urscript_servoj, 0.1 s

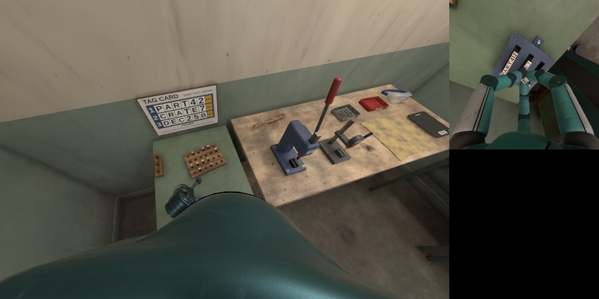R joints -58 -14 129 -18 -83 -153, 239 193 114, -5 -4 -100, -89 -46 7, 11, tips 0 -13 152, 12 7 152, -12 7 153. Torso joints 827. Base. Camera 98 8 858, 54 7 -84, 12 -99 0
servoj([-1.0054, -0.2499, 2.2461, -0.3150, -1.4439, -2.6675])
rq_move(237)
set_thumb([0.000, -0.013, 0.152])
set_index([0.012, 0.007, 0.152])
set_middle([-0.012, 0.007, 0.153])
set_torso([0.827])
set_base([0.000, 0.000, 0.0000])

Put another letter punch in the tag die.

servoj([-1.0782, -0.3007, 2.2807, -0.2243, -1.3900, -2.7892])
rq_move(255)
set_thumb([0.000, -0.007, 0.149])
set_index([0.006, 0.004, 0.149])
set_middle([-0.006, 0.001, 0.150])
